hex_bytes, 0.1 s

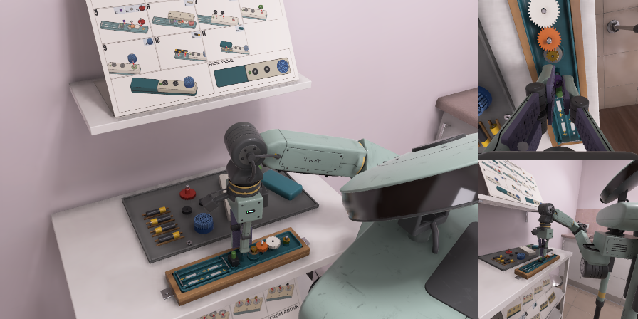R 18 679 701, 0 100 0, 29 0 -96, 8. Base. Camera 1611, 1 55 83, 100 -1 0

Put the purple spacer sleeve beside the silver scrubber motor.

8017FD834800800800F38800800800
